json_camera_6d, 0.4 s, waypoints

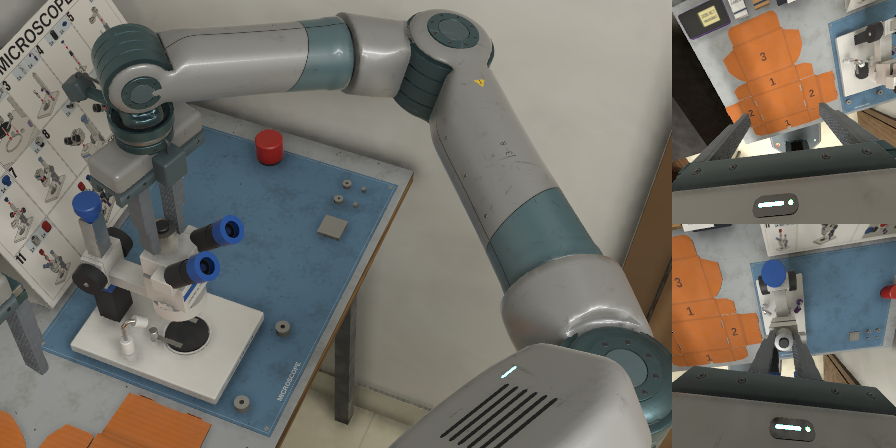R -208 10 1207, -2 64 77, 62 -60 51, 30. L -344 184 989, 0 64 76, 55 -64 54, 128. Base. Camera 1969, 0 -64 -77
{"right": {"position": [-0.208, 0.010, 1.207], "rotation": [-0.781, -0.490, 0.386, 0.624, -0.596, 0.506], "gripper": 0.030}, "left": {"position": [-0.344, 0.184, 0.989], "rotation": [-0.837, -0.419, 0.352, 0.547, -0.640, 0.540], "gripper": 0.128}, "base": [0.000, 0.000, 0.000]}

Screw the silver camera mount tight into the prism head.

{"right": {"position": [-0.207, 0.010, 1.206], "rotation": [0.135, -0.762, 0.633, 0.991, 0.111, -0.078], "gripper": 0.021}, "left": {"position": [-0.344, 0.184, 0.989], "rotation": [-0.837, -0.418, 0.352, 0.547, -0.640, 0.540], "gripper": 0.128}, "base": [0.000, 0.000, 0.000]}
